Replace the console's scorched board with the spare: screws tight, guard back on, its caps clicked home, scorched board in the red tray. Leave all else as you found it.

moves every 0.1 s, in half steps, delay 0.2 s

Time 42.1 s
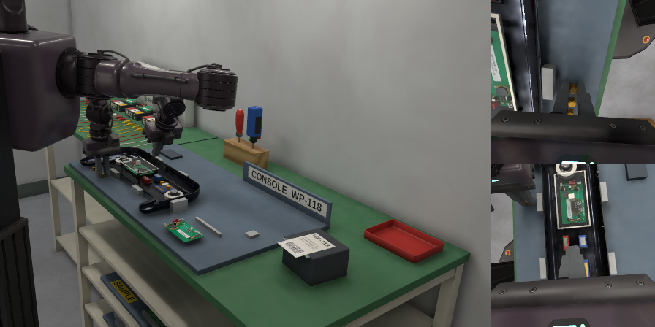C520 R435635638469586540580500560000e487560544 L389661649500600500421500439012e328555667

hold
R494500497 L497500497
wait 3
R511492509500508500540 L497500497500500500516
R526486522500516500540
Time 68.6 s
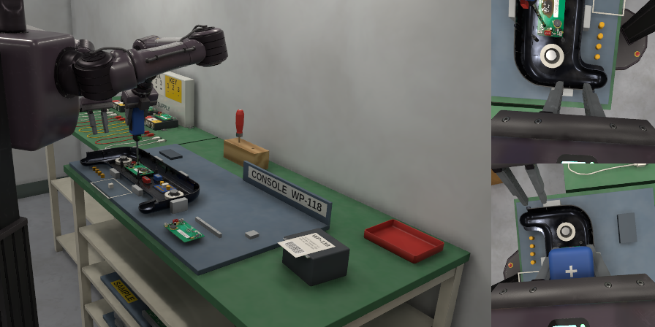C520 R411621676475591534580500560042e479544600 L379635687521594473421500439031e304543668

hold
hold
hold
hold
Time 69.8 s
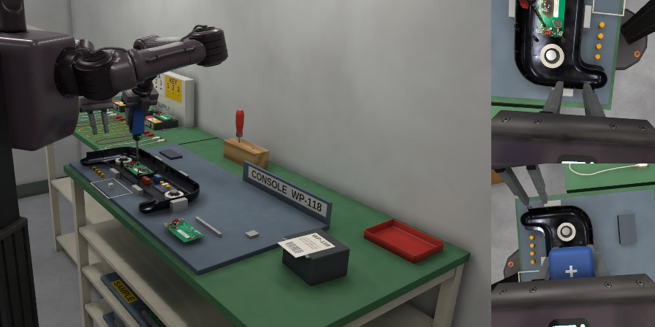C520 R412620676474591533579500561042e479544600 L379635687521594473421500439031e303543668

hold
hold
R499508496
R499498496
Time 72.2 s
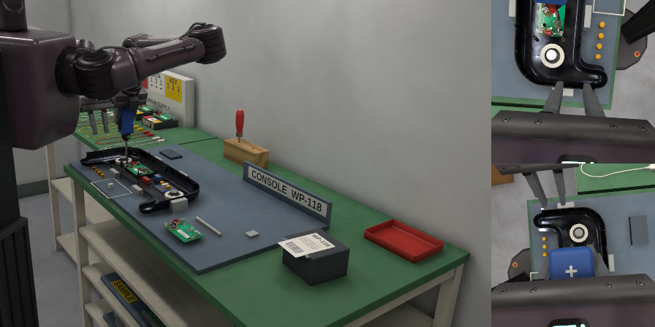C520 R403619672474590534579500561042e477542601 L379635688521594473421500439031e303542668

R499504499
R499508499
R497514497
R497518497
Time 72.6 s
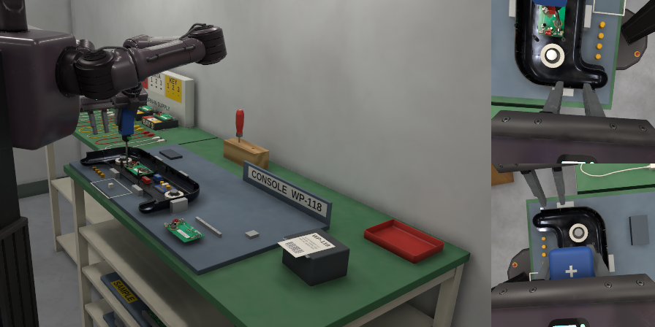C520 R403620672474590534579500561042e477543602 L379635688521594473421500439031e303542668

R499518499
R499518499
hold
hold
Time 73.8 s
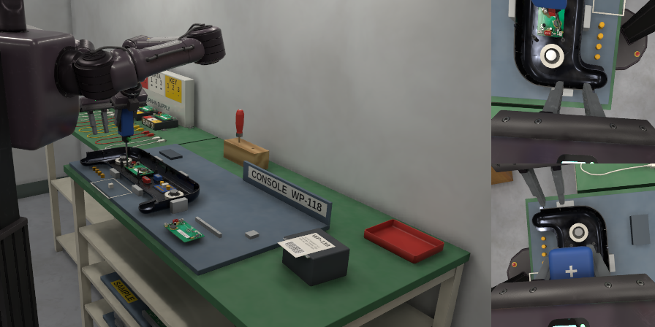C520 R403621672474591533579500561042e477543603 L379635687521594473421500439031e304542668

hold
hold
hold
R499516499
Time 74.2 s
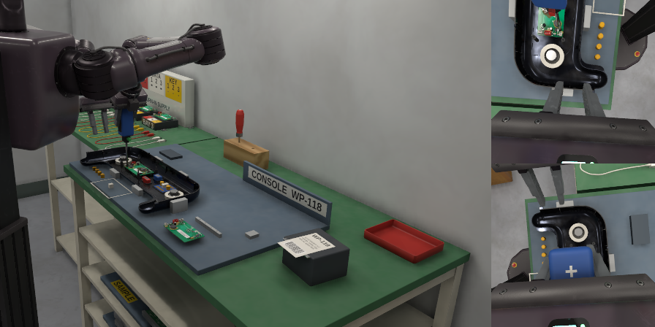C520 R403621672475591533580500560042e477543603 L379635687521594473421500439031e304542668

hold
hold
hold
R500516497
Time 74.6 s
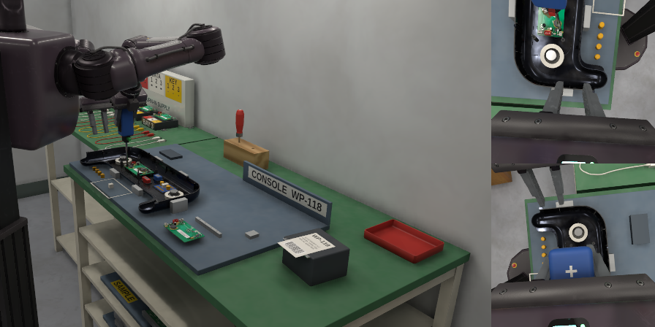C520 R403621672475591534580500560042e477543603 L379635687521594473421500439031e304542668

hold
R499516499
hold
R499516499
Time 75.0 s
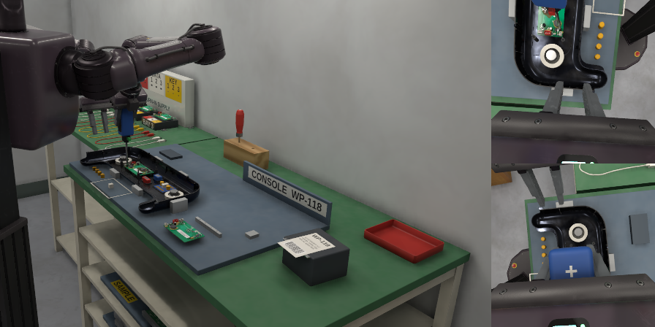C520 R403621672475591534580500560042e477543602 L379635687521594473421500439031e304542668

hold
hold
hold
hold
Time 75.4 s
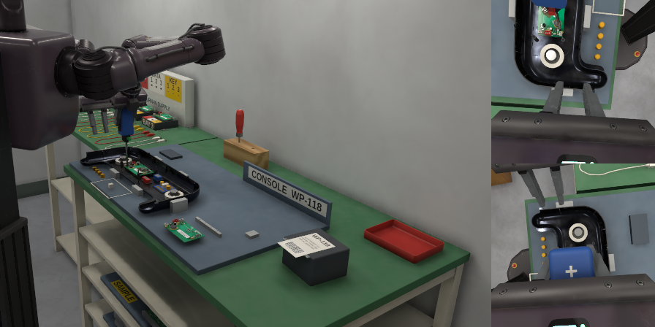C520 R403620672475591534580500560042e477543603 L379635687521594473421500439031e304542668

hold
hold
hold
hold
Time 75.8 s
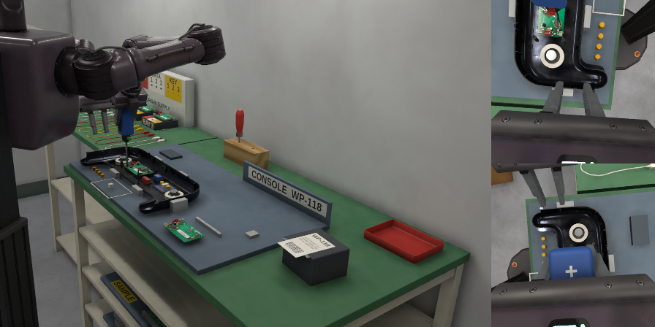C520 R403620672474591533579500561042e477543602 L379635687521594473421500439031e304542668

hold
hold
hold
hold
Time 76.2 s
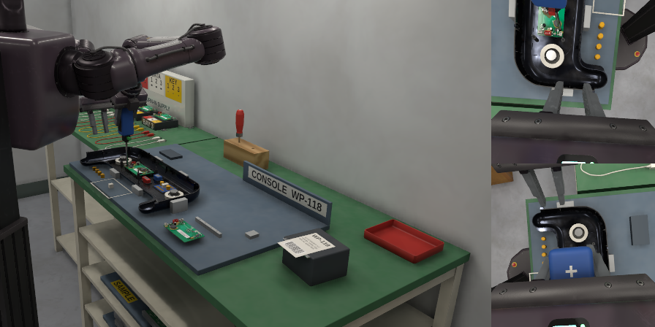C520 R403620672474591533579500561042e477543602 L379635687521594473421500439031e304542668

hold
hold
hold
hold
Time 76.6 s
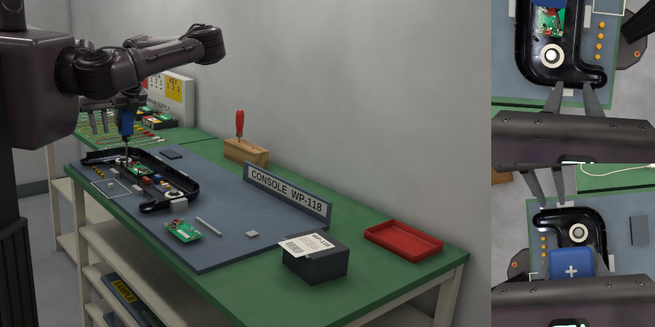C520 R403620672474591533579500561042e477543602 L379635687521594473421500439031e304542668

hold
R500508497
R500498497
R500494497
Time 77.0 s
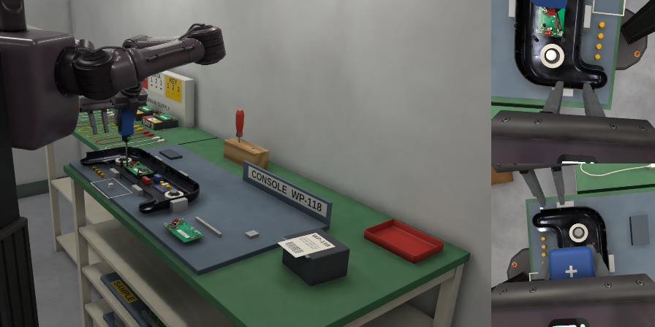C520 R403620672474591533579500561042e477543602 L379635687521594473421500439031e304542668

R499490496
R497484494
R497480494
R502480493
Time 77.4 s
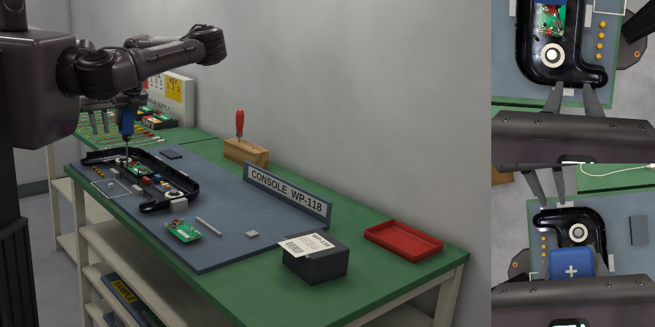C520 R404619672474590533579500561042e478543601 L379635688521594473421500439031e303542668

R509482489
R527488470
R543494452e528502442
R551496443
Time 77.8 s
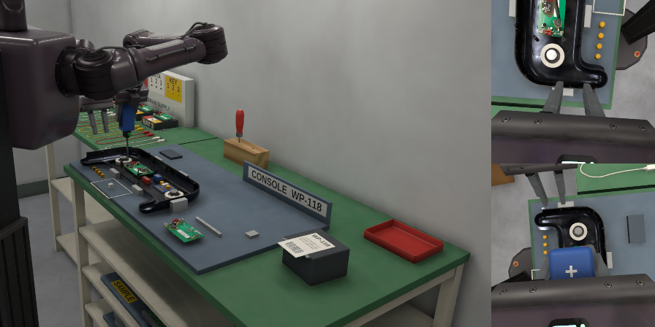C520 R405616670474590534579500561042e478542600 L379635688521594473421500439031e303542668

R549498444
R537504458
R522510474
R508514488
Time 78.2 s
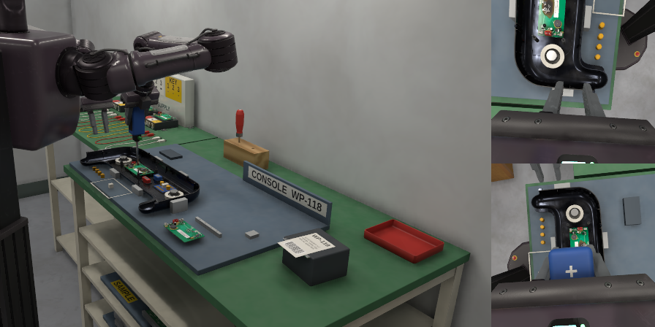C520 R415616660474590534579500561042e485544584 L379635687521594473421500439031e303542668

R500514497
R497508500
R497500497
hold
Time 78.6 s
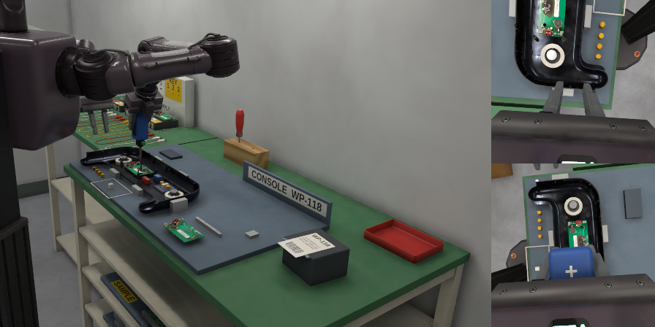C520 R418619657474590533579500561042e487547579 L379635688521594473421500439031e303542668

hold
hold
hold
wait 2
R496498498
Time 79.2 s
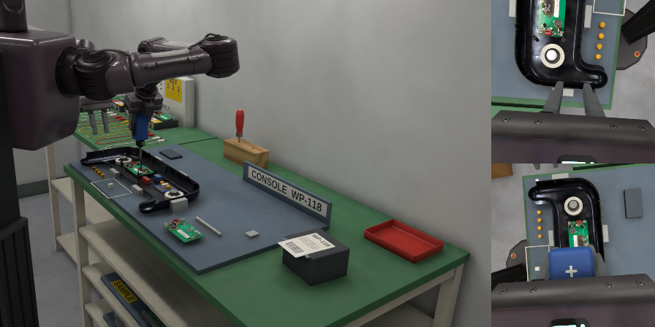C520 R418619656474590534579500561042e487547579 L379635688521594473421500439031e303542668

hold
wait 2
R499498499
R499500499
R499504499
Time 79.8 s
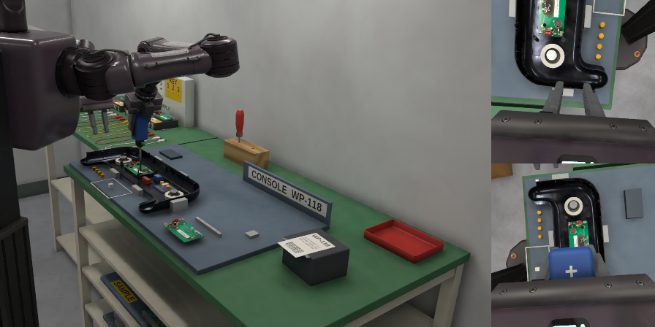C520 R418619657474590534579500561042e487547580 L379635688521594473421500439031e303542668

R497508497
R496514498
R496518498
R497518500
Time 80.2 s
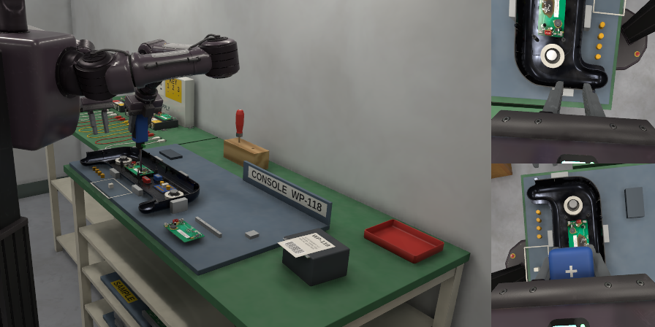C520 R418621657474591533579500561042e487548580 L379635688521594473421500439031e303542668

hold
R497518500500500500500
hold
R499518499
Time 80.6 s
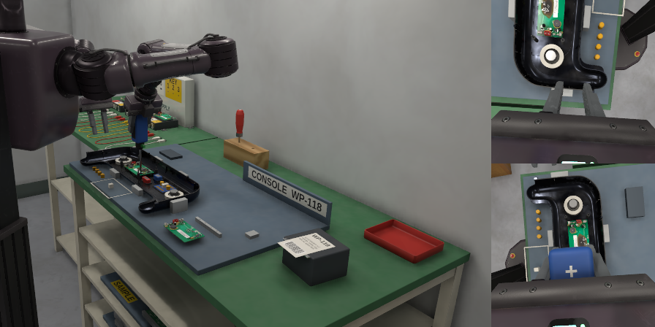C520 R418621657474591533579500561042e487548581 L379635687521594473421500439031e304542668

hold
hold
hold
R499518499
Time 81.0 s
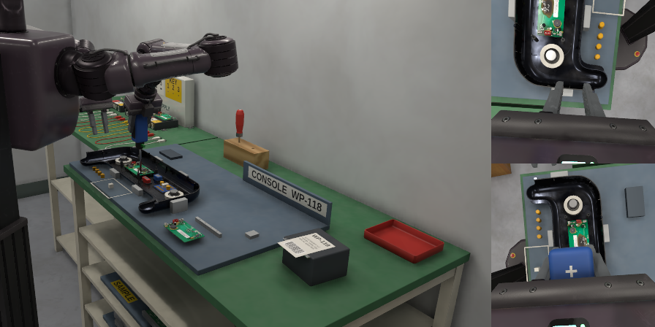C520 R418621657475591533579500561042e487547582 L379635687521594473421500439031e304543668

hold
hold
hold
hold
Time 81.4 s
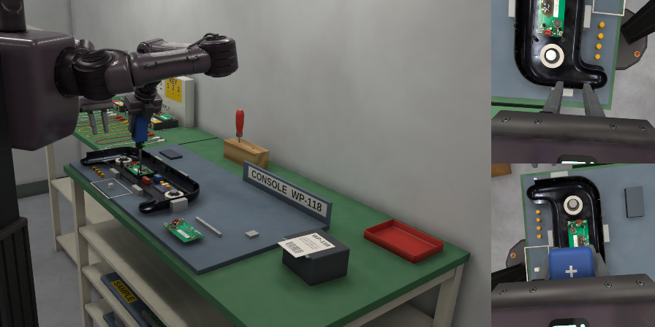C520 R418621657474591533579500561042e487547582 L379635687521594473421500439031e304543668

R499518499
hold
hold
hold
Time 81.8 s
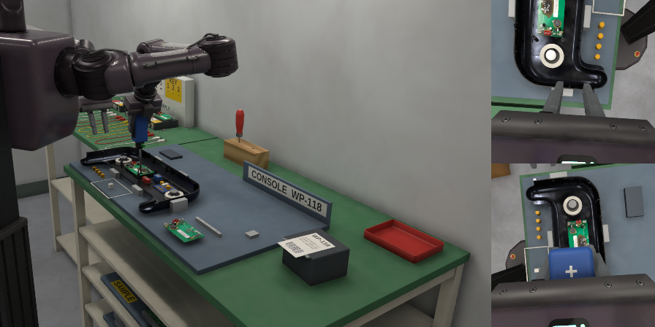C520 R418621657475591533580500560042e487547582 L379635687521594473421500439031e304543668

R500516497
hold
hold
hold
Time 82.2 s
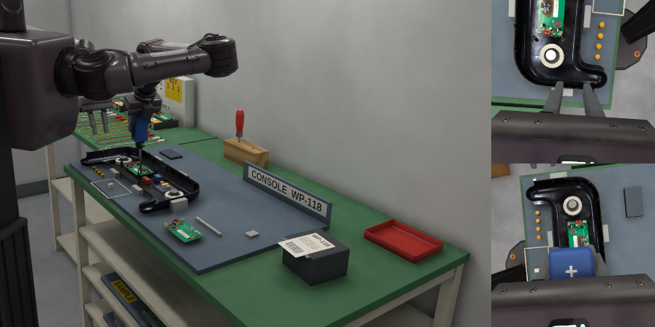C520 R418621657475591534580500560042e487547581 L379635687521594473421500439031e304543668

hold
hold
hold
hold
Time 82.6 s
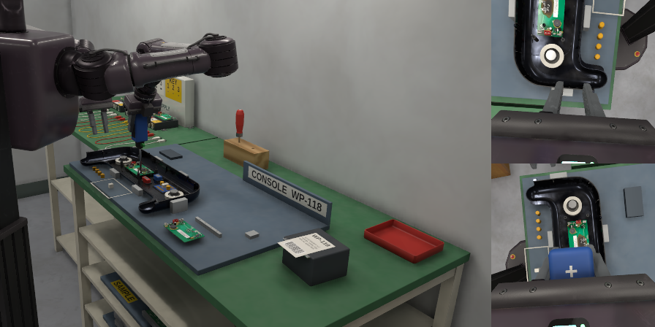C520 R418621657475591534580500560042e487547581 L379635687521594473421500439031e304543668

hold
hold
R499518496
hold
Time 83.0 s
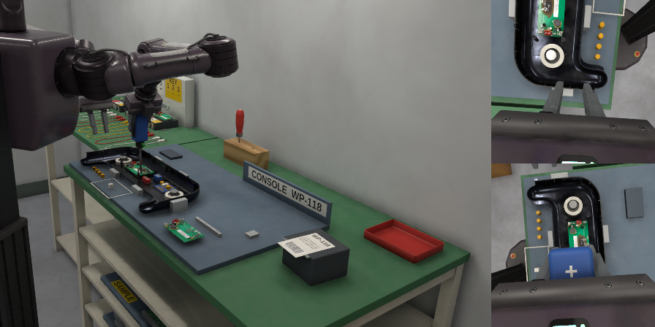C520 R418620657474591533579500561042e487547581 L379635687521594473421500439031e304543668

hold
hold
hold
hold
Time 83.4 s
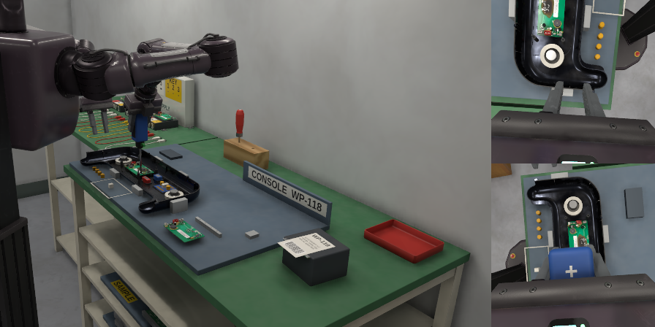C520 R418620657474591533579500561042e487547581 L379635687521594473421500439031e304543668

hold
hold
hold
hold
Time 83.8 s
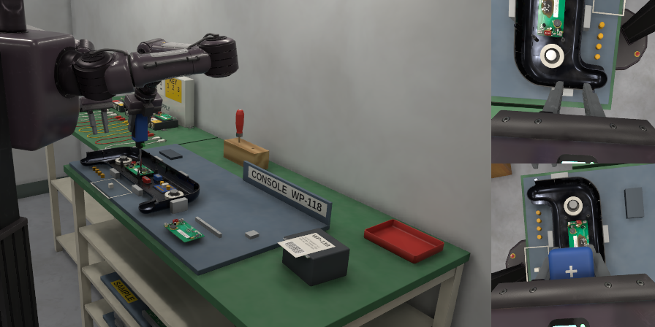C520 R418620657474591533579500561042e487547581 L379635687521594473421500439031e304542668

hold
R499520496
hold
hold
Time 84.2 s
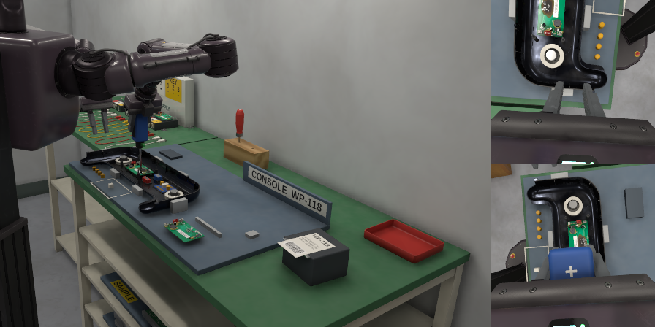C520 R418620657474591533579500561042e487547581 L379635687521594473421500439031e304542668

R500508497
R500498497
R499494499
R497490497
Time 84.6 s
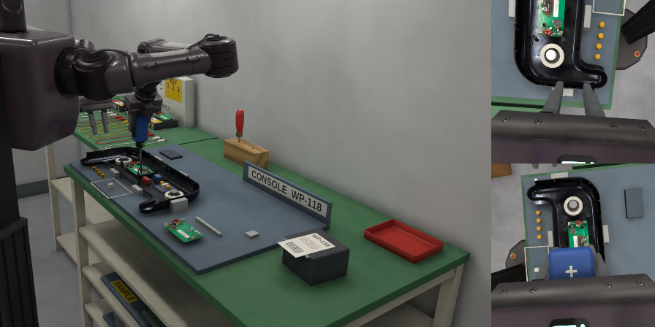C520 R418620657474591533579500561042e487548581 L379635688521594473421500439031e304543668

R496484496
R497480497
R499470499e499482499
R500458500
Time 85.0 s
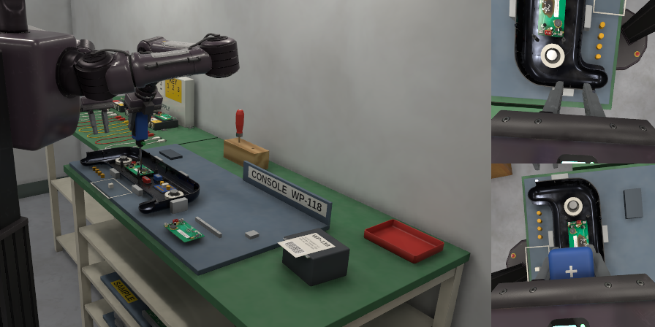C520 R418619657474591533579500561042e487547580 L379635688521594473421500439031e303542668

R510440505500506500500
R526430511500516500500
R564448528500536500500
R600476547501554499500
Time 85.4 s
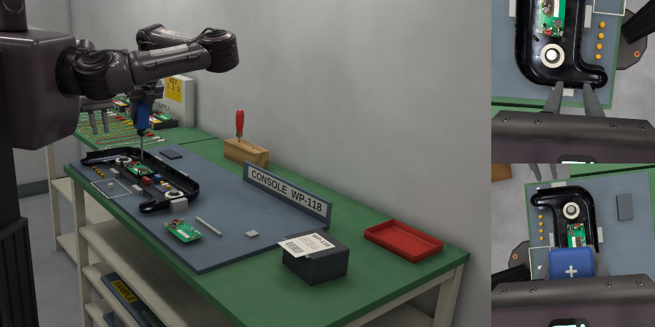C520 R420608658475591534581500558042e487544579 L379635688521594473421500439031e303542668

R621492555501562499500
R628498557500566500500e498496507
R629498558500568500500e495490518
R628496557501568499500e492490529
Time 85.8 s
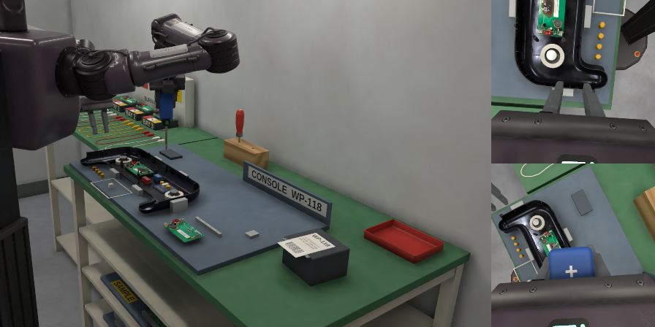C520 R443603669491591542598500521042e487543576 L379635688521594473421500439031e303542668

R628498554501570499500e488494543
R628498554502570496500e482490557
R628498554502568496500e476486565
R626498553501566499500e468488575
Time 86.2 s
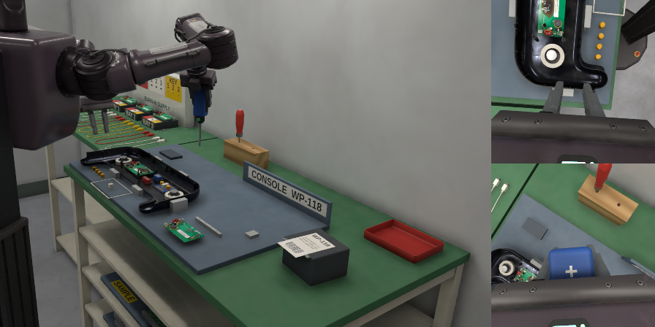C520 R472603681513590541595501468042e486542581 L379635688521594473421500439031e303542668

R618496549501560499500e462496583
R607496546501552499500e453500591
R588498547501534499500e446504590
R574502546500516497500e439510588
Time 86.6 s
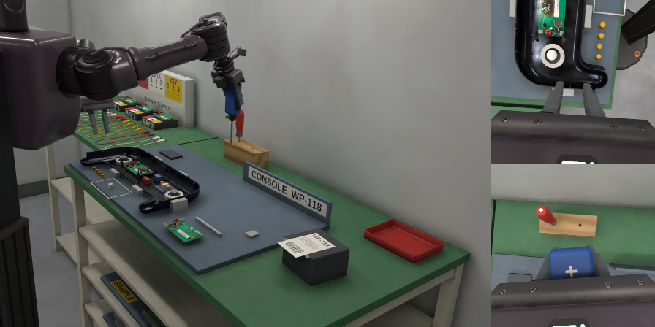C520 R500603693530590530569500428042e479540596 L379635688521594473421500439031e303542668

R556506538500506497500e440518579
R537508529
R518514514
R501516501
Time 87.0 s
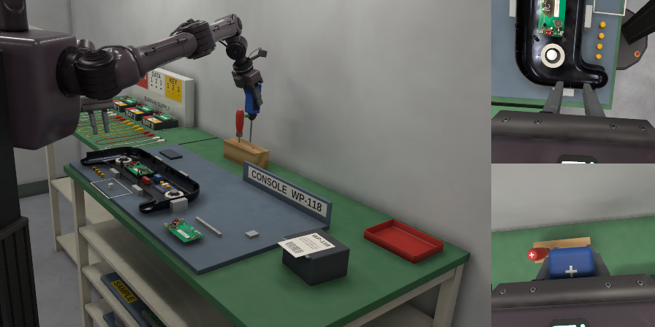C520 R516605703534591526560500420042e468541613 L379635688521594473421500439031e303542668

R496510496501500499500
hold
hold
hold
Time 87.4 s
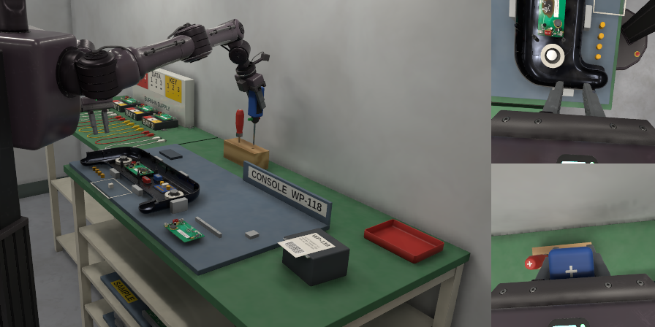C520 R518608705535590526560500420042e466544617 L379635688521594473421500439031e303542668

hold
hold
R495496491
R492494488
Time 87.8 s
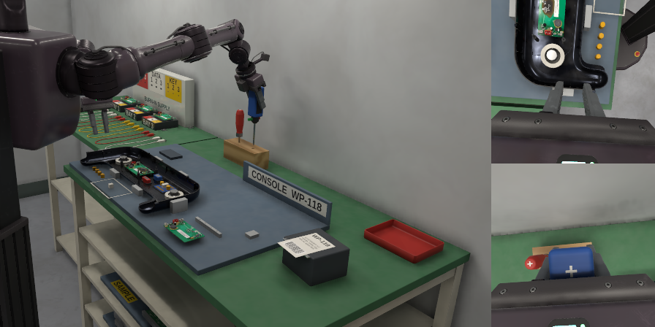C520 R518608705535590526560500420042e466544617 L379635688521594473421500439031e303542668

hold
hold
hold
hold
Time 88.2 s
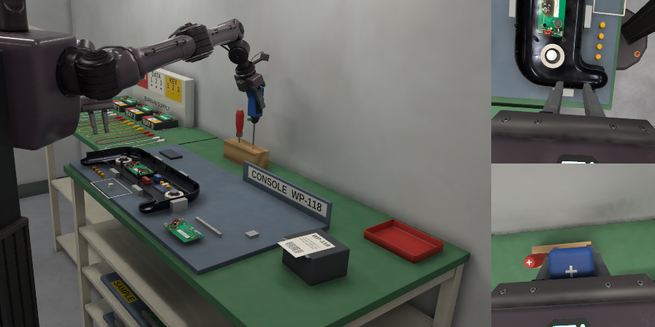C520 R517608704535590526560500420042e467544615 L379635687521594473421500439031e303542668

R496506496
R496516496
R496528496
R495536494
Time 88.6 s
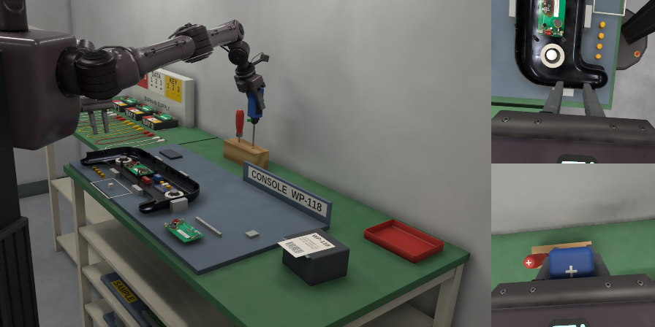C520 R517610704535590526560500420042e467544616 L379635688521594473421500439031e303542668

R495544494
R496546496
R496542496
R496532496
